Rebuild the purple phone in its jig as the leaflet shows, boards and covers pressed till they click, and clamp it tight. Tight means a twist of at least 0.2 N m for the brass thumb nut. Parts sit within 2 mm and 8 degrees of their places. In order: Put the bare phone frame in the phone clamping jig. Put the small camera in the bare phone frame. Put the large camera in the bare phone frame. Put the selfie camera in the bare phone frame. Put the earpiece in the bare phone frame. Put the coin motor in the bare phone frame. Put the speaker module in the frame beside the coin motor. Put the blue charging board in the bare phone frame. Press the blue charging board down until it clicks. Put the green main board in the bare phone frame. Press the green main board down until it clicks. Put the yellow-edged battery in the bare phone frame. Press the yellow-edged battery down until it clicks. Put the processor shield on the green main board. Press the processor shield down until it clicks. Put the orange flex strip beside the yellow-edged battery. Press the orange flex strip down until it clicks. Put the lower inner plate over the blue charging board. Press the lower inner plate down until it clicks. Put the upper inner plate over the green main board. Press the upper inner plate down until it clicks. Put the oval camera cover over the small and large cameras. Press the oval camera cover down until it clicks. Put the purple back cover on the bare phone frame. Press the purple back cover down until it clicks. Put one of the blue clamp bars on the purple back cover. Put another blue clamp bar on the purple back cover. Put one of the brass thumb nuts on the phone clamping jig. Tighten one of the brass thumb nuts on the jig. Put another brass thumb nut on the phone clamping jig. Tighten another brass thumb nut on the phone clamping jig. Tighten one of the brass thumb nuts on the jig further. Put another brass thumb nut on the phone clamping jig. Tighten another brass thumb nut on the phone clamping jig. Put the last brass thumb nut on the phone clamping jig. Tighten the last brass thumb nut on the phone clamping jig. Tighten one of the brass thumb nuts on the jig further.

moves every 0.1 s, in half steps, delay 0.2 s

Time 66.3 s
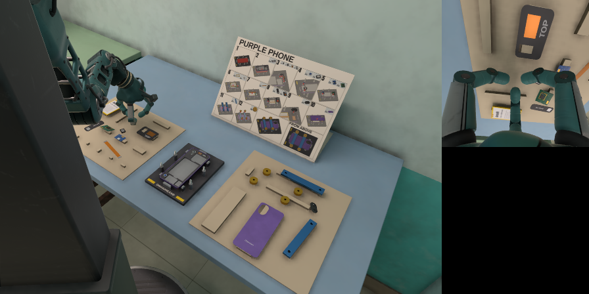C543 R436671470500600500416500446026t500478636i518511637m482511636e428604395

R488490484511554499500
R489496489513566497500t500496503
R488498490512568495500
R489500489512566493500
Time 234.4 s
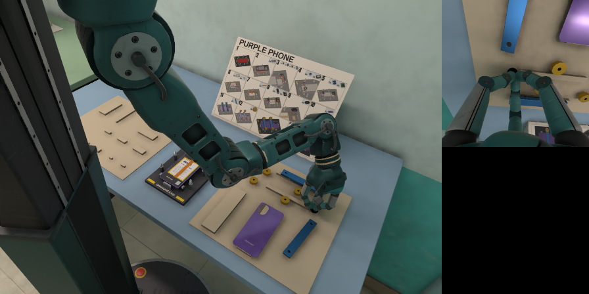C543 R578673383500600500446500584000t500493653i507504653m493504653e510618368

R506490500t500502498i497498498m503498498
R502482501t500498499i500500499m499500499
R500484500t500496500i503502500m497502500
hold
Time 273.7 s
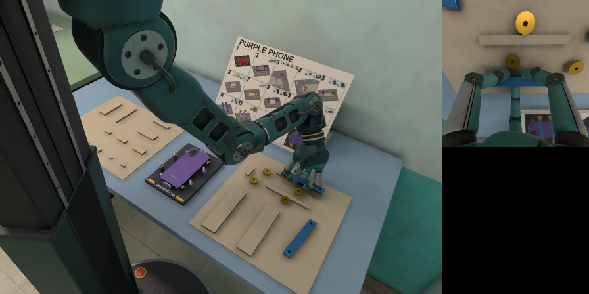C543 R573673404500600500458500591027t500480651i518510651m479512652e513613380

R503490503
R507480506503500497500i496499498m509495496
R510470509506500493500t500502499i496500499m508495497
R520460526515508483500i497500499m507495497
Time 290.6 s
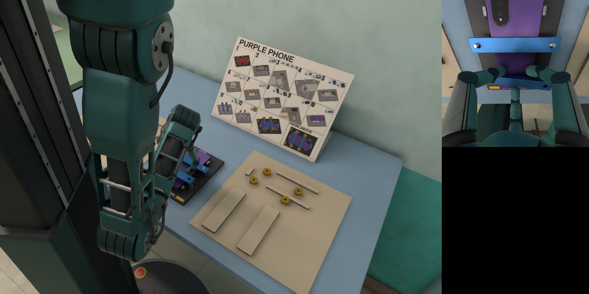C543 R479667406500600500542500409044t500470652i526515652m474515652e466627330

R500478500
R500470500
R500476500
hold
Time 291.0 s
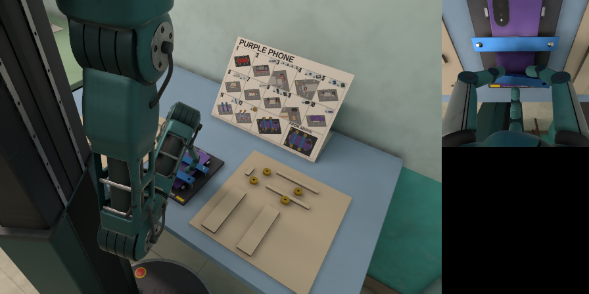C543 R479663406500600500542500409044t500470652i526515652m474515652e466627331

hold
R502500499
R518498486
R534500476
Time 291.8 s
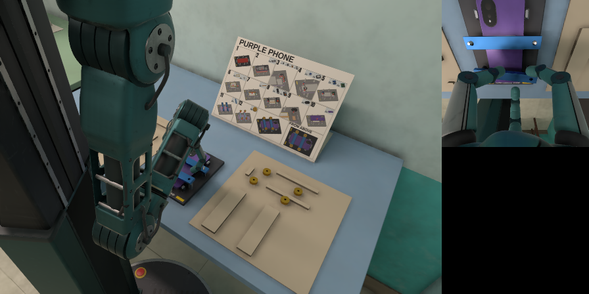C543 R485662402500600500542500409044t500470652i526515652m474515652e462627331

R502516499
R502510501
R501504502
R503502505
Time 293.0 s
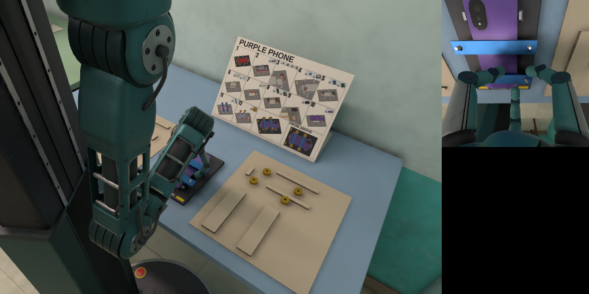C543 R487665402500600500542500409044t500470652i526515652m474515652e462627332

R513482499t500504500i496498500m504498500
R531466500500502500500
R569468505500516500500t500504500
R602482508500534500500t500502499i497498499m504498499
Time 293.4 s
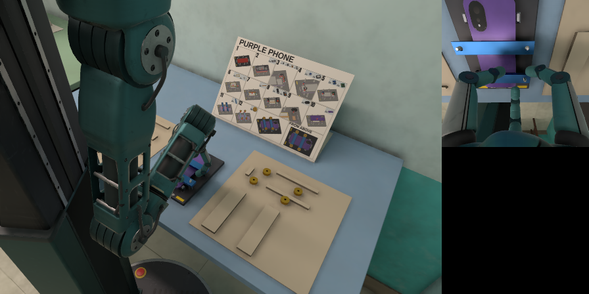C543 R489662402500600500542500409038t500473652i524514652m476514652e463627334

R618492508500548500500t500501500i499499500m501499500
R623498507498556499500t500502500i497498499m504498499
R623500507498560499500t500506498i493496497m507496497
R621504507499560498500t500501500i499499500m501499500
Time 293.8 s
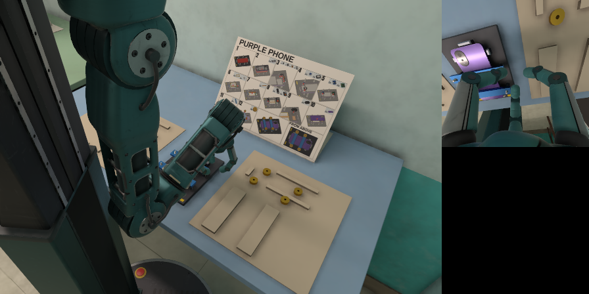C543 R512659404499600500512500401032t500475652i521512652m479512652e470629347

R604516506501552498500t500498501i503501501m497502501
R586528505501540498500
R551538504501528498500
R522538502499516498500i501501501
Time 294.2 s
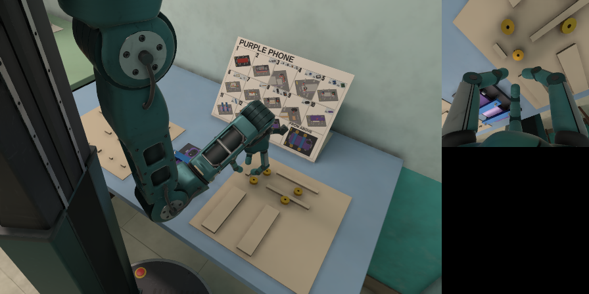C543 R534663406499600500475500403031t500476652i521512652m479512652e479629354

R502526499499508498500
R498510499
hold
hold
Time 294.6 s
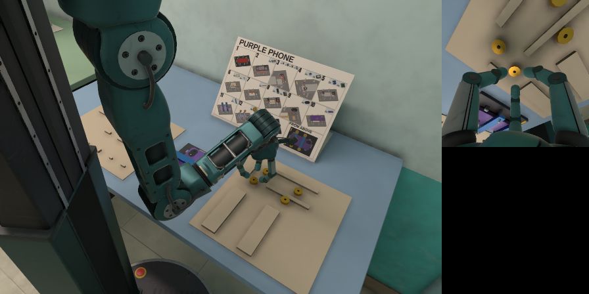C543 R537668406500600500468500405034t500475652i522513653m478513652e479629354

R501514502
R499530502
R498532501
R499524502
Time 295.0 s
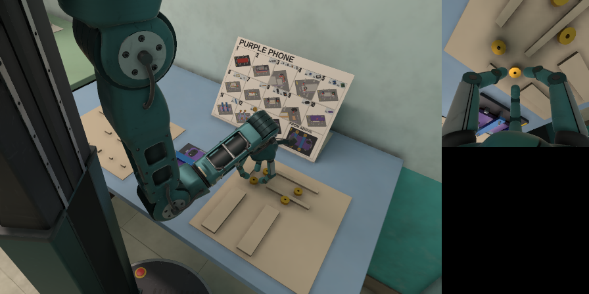C543 R537671406500600500468500405034t500475652i522513653m478513652e478629353

R500516500
R500510500
hold
R500500500
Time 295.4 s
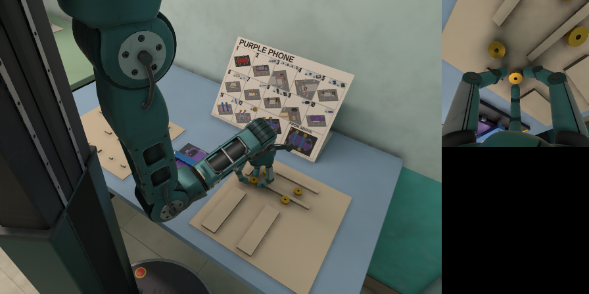C543 R537675406500600500468500405034t500475652i522513653m478513652e478629353

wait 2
Rt500505500i496497500m503498500
hold
Rt500505500i495497500m504498500
Rm504498500
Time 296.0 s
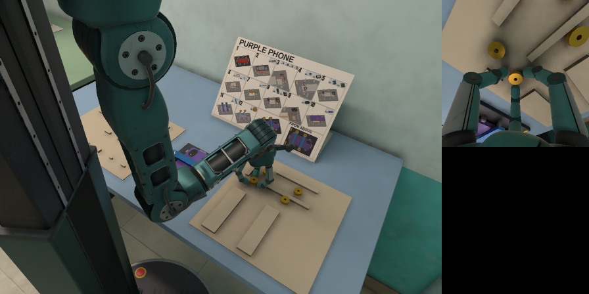C543 R537675406500600500468500405028t500479652i520511653m480512652e478629353

Rt500503499i496497498m504498499
Rt500507497i492495496m507496497
Rt500508497i491495495m508495496
Rt500507497m508495496
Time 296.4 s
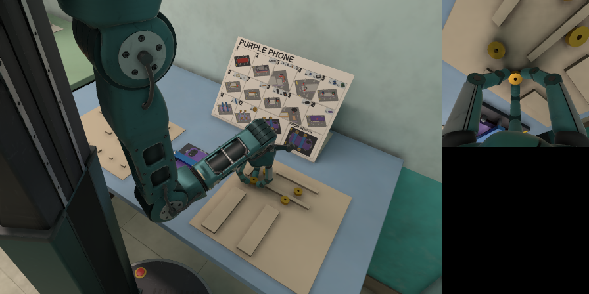C543 R537675406500600500468500405022t500481652i516509652m483510652e478629353

hold
Ri492495496m508495496
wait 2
R500478500t500507497i491495496
R496452501500498500500m509495496
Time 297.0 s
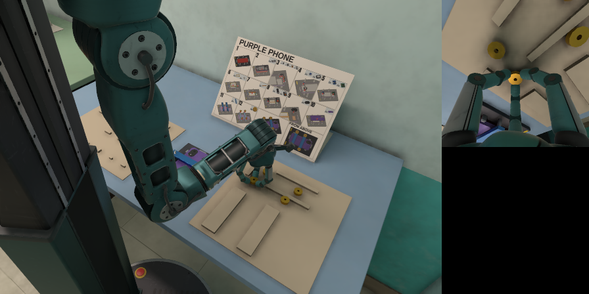C543 R537675406500600500468500405020t500482652i516509652m483510652e478629353

R477430508500492500500
R454422516500486500500
R428442526500478500500
R406472532499474502500
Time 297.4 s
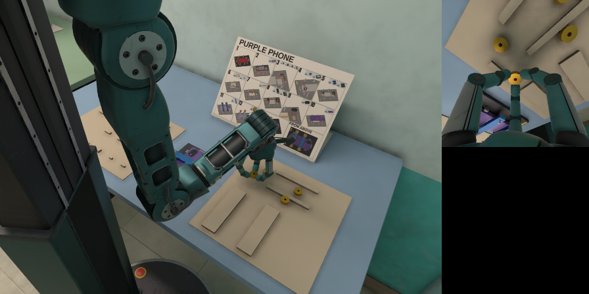C543 R534664407501600500471500404020t500482652i516509652m484510652e478629354

R395492535499470502500
R395498535499468502500
R395502535499466502500
R394502537501466502500
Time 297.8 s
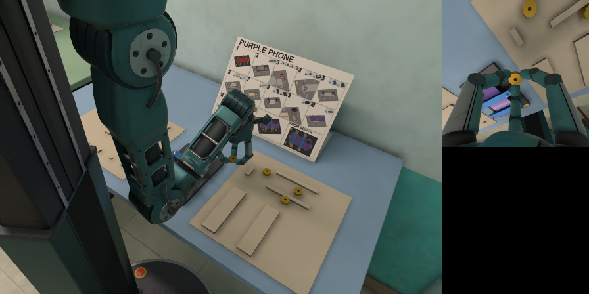C543 R514658414501600500490500400020t500482652i516509652m484510652e473629350

R394500537501468502500
R396500537502472501500
R405504534500476500500
R418508527499482502500
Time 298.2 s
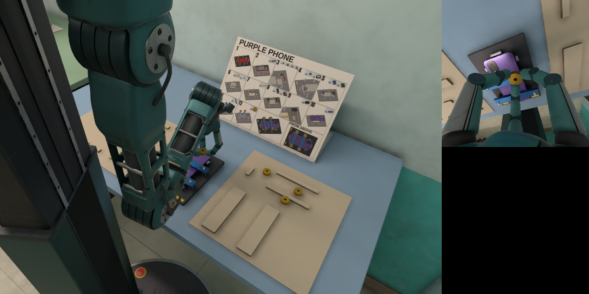C543 R492658421501600500514500401020t500482652i516509652m484510652e472629348

R443514519501488502500
R468520512501492502500
R486516506
hold
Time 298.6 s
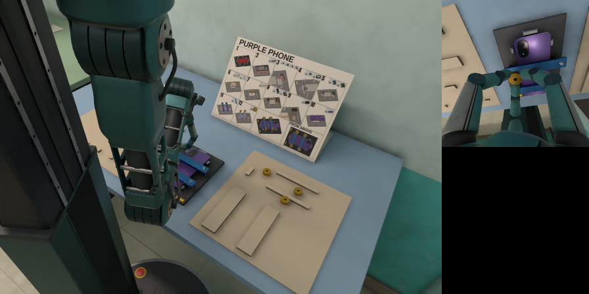C543 R477660426501600500526499403020t500482652i516509652m484510652e473629349

hold
hold
R498502499
R499506498
R499508498
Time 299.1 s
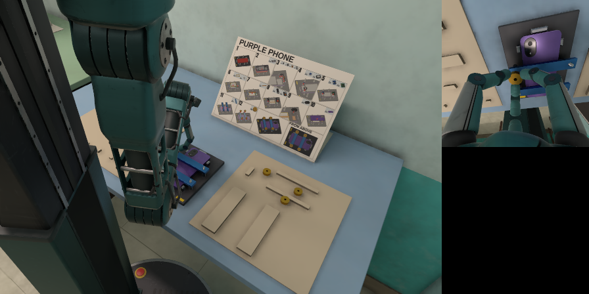C543 R476662426500600500527500404020t500482652i516509652m484510652e473629348

R500508500
R500510500
R500510500
hold
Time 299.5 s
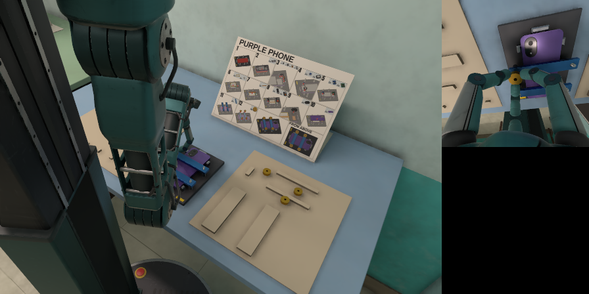C543 R476664426500600500527500404020t500482652i516509652m484510652e472629348

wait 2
Rt500504498i495498498m505497498
Rt500501500i499500500m501500500
Rt500499500i501500500m499500500
Rt500498500i501501500m498501500
Rt500498500i502501500m498501500
Rt500498500i502501500m498501500
Rt500498500
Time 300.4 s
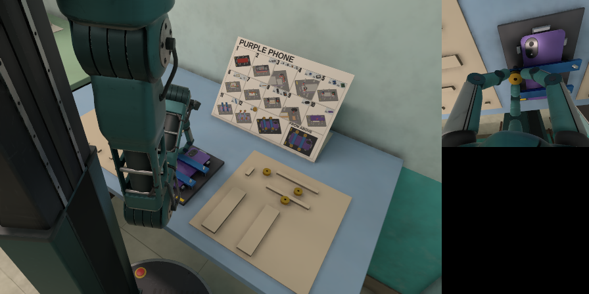C543 R476665426500600500527500404025t500479652i518510652m481511652e472629347

Rt500498500i502501500
Rt500498500m499501500
hold
R500492500t500499500
R500480500
R498476501t500505500i496498500m503498500
R491484502
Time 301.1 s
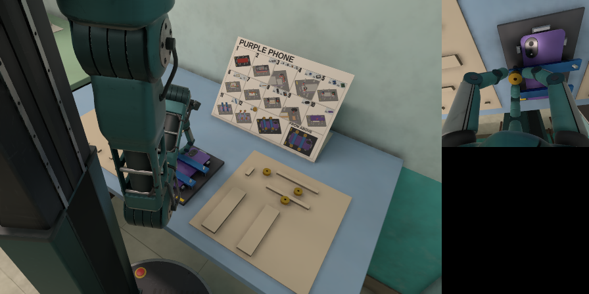C543 R476663426500600500527500404030t500476652i520512652m480512652e472629348

R485492500i496498500
R485498500t500505500i496498500m503498500
R485500500i496498500m503498500
R485500500t500505500i496498500m503498500
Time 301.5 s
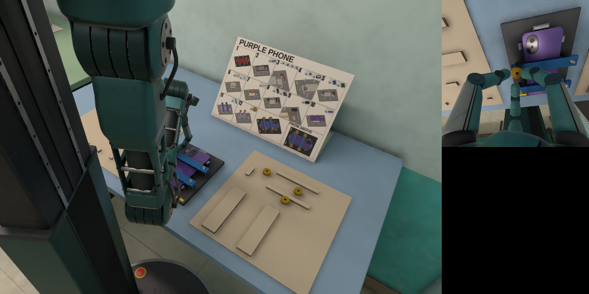C543 R474660426500600500527500404022t500481652i517510652m483510652e473629349

R485500500t500505500i496498500m503498500
R485500500t500505500i496498500m503498500
R485500500t500505500i496498500m503498500
R484500500t500505500i496497500m504498500
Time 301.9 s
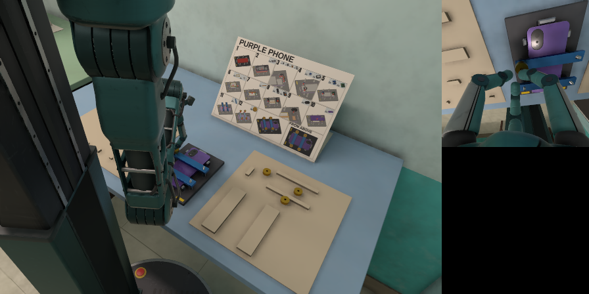C543 R471661426500600500527500404012t500488652i512507652m486508652e473629348

R488504499t500505500i496497500m504498500
R494516498t500504500i495497500m504498500
R500520500t500503500i495497500m504498500
R503516503m504498500
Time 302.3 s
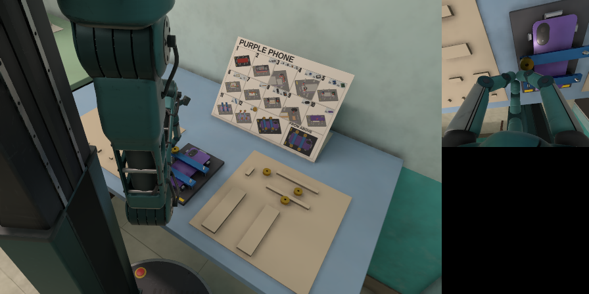C543 R468661426500600500527500404002t500493653i508505653m490506652e473629348

R504508507m505497500
R505504512t500504498i495497497m502499498
R514504518t500506497i493496496m505497497
R525504528
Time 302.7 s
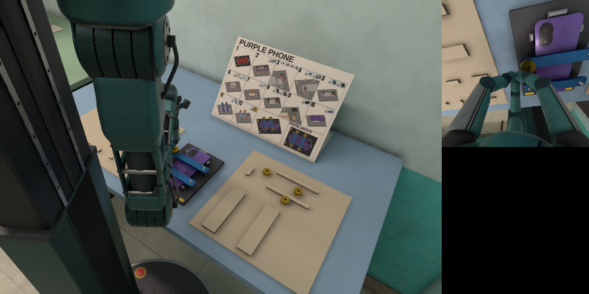C543 R468664426500600500527500404000t500492654i506504654m492505654e473629348

R537502529
R544504521i495497497
R546504507t500505497i495497497m505497497
R545500494
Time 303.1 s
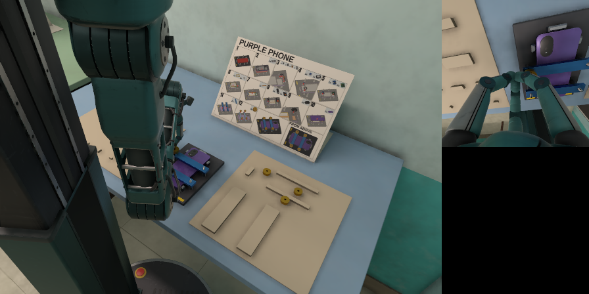C543 R473664432500600500527500404000t500493654i506503654m492505653e473629353

R539500478500500500500
R528504460i494497496
R512504451
R498504449
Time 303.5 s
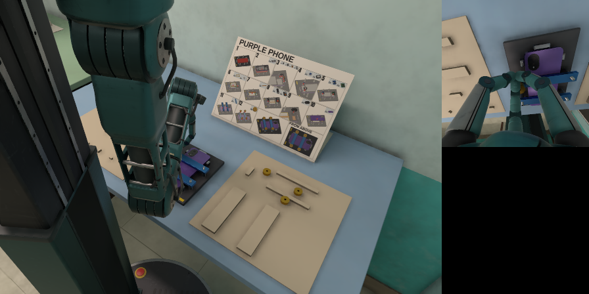C543 R481664431500600501526501404000t500492653i507504654m494503651e473629352

R483504456
R473502463t500504497
R465500478i495497497
R456500494t500508495i489494493m509495495
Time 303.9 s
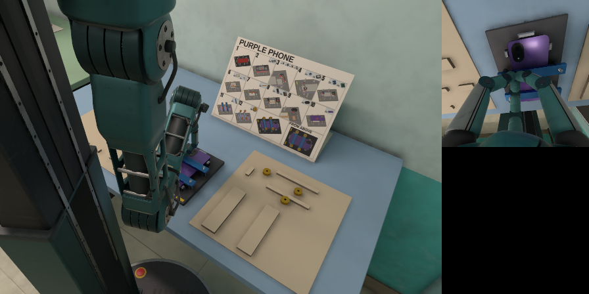C543 R481664421500600501526501404000t500493653i507504653m493504652e471629343

R455500512t500512493i483490488m515492490
R461502527t500513492m515491489
R471502536t500507496i491495494m508496495
R482500541t500502499i496498498m502499499
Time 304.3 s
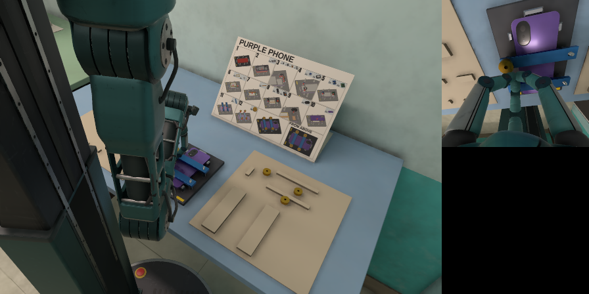C543 R472664420500600500527500404000t500493652i506504653m494504651e472629342

R500498546t500502498
R521500545i497498498
R536504535t500503498
R544504523i498499498m503498498
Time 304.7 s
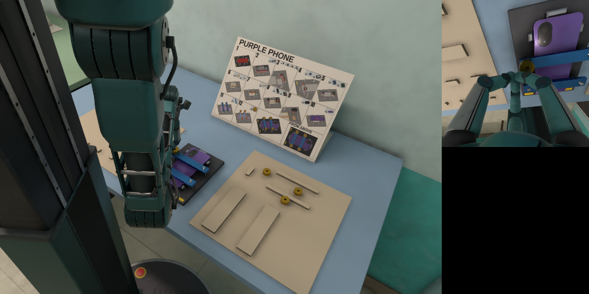C543 R470664429500600500527500404000t500492652i505503652m492504652e473629351

R546502507
R546500492
R538500477
R527504462
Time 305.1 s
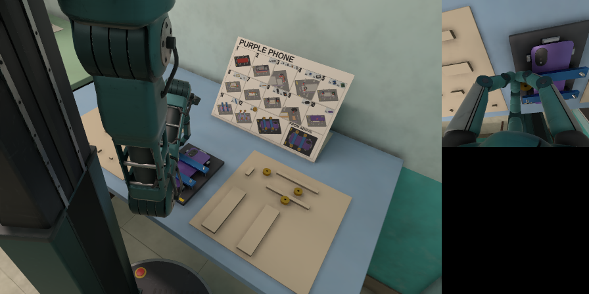C543 R477664433499600501527501404000t500492652i507504652m493504651e473629354

R513504454
R497504451
R483504456
R473500463m502499499
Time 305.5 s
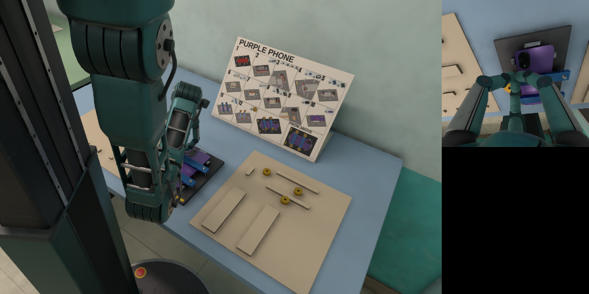C543 R482664426499600500526501404000t500492652i507504652m493504651e472629347

R465500476t500505498i494496497m504498498
R456500494t500508495i488493492m510494494
R455502512t500511493i484491489m514492491
R459502526t500508495i488493492m511494493
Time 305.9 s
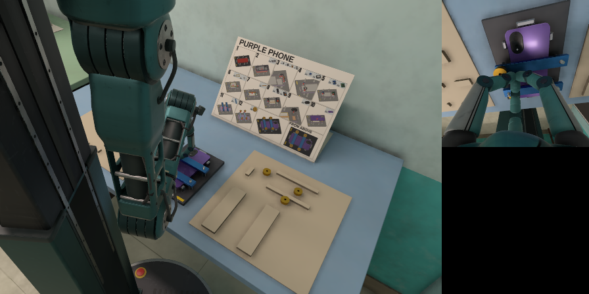C543 R477664419500600500526500404000t500493651i507504652m493504651e471629340

R471500536t500501499i497498498m502499499
R483500539t500496501i502501501m498501502
R501500542
R519500543t500497500
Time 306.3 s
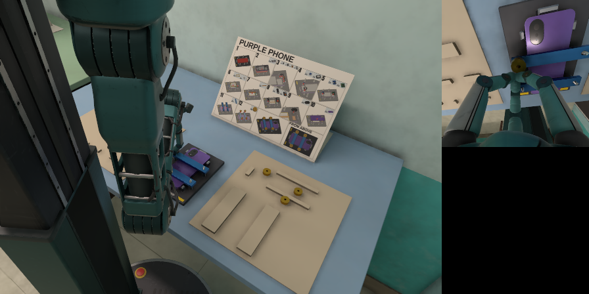C543 R469665424500600499527500404000t500492651i506504651m493504651e473629346

R536502535t500498500i503502502m502499500
R544504523i503502502
R537504510t500498500
Rt500499498i498499497m504498496
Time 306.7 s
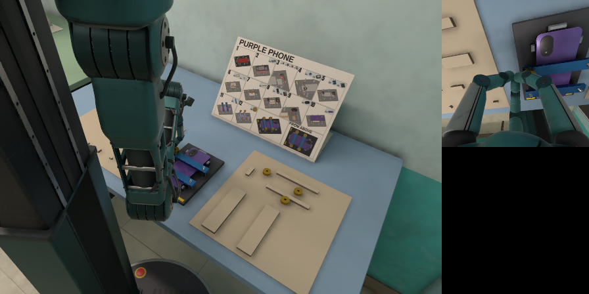C543 R473664432500600500527500404003t500488652i506504652m491505653e473629353

Rt500505496i491495493m510494492
Rt500511494i486492490m515491489
R502500499
R513500497t500505498i491495494m509495494
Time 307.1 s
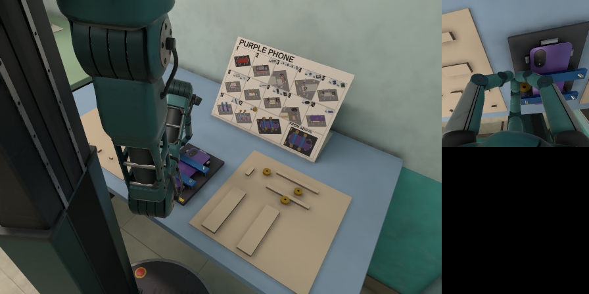C543 R476665432500600500527500404000t500491649i506504650m494503650e473629354

R527500491t500497502i499500500m501499500
R535500479i501501500m499500500
R527502462
R511504453t500501500i497498498m502499498
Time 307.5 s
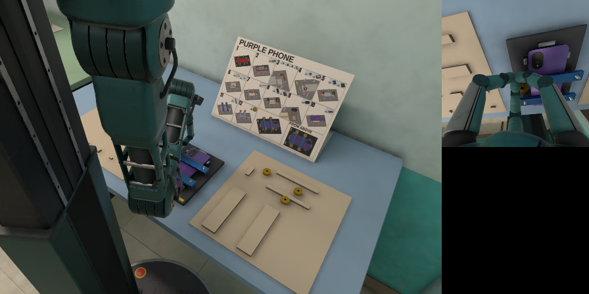C543 R479664432500600501526501404000t500490650i507504651m494503651e473629353

R497504451t500506497i491495494m507496495
R485502458t500510495i487492491m511494492
R474500466
R465500478t500501500i496497498m504498498
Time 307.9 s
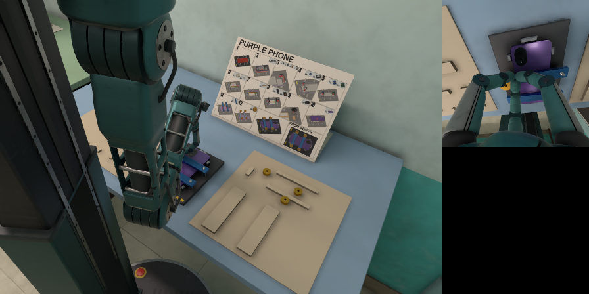C543 R481665423500600500527501404000t500491650i507504650m495503649e471629344

R456500494t500498501i499499500m501500500
R455500512t500496502i501501501m499501501
R461502527t500498500i498499498m501499499
R473500538t500499500i498499498
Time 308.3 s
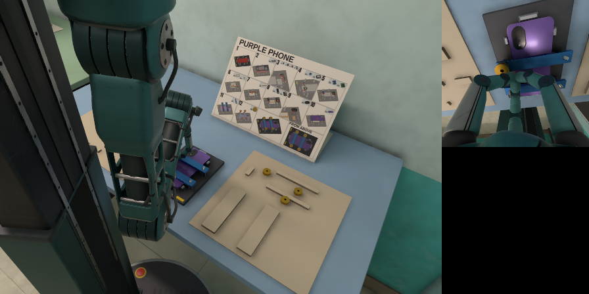C543 R475665419500600500526500404000t500492649i508504651m494504650e472629341

R482500541t500506497i491495494m508495495
R498500543t500509495i488493492m512493492
R517500542t500508496i490494494
R532502534t500501500i498499499m504498498
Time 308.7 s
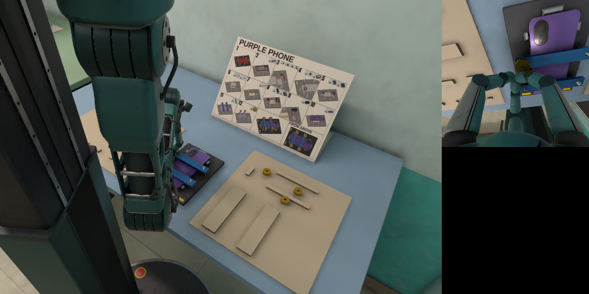C543 R469664426500600500527500404000t500491650i506503649m494504650e473629348

R542504522t500497502i503502502m499501501
R543502508
R543498493
R538500477t500504498i495497497m505497497
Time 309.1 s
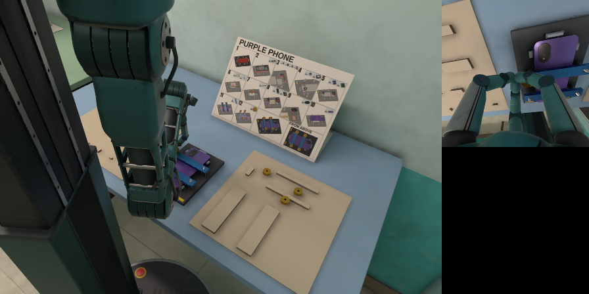C543 R475665432500600500527500404001t500490650i508504650m493504650e473629353

R525502463t500509495i489494492m510494493
R512504456t500510495i488493492m510494493
R498502456t500503499i496498498m502499499
R485502458t500498501i502501501m497502502
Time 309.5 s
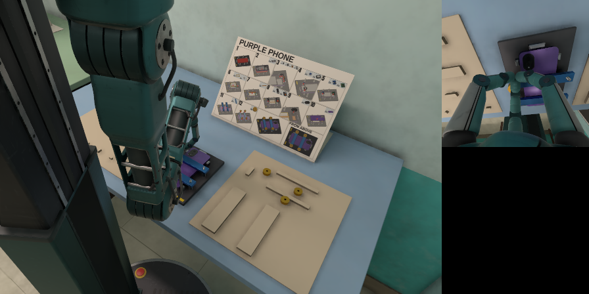C543 R482665427499600500527501404000t500491650i507504649m495503649e473629349

R474500466i502501501
R463500475t500500499i499499500m501500500
R454500493t500504498i491495495m507496495
R453502512t500507497i486492492m512493492
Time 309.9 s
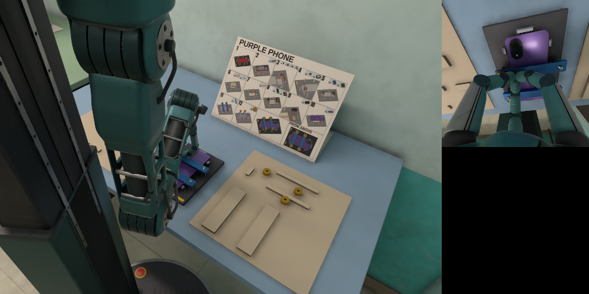C543 R479665420500600500526500404001t500492650i509505650m493504650e471629341

R459502526t500504499i490494495m508495495
R471500536t500498502i500500501m499500501
R484500541t500497501m498501501
R499500541
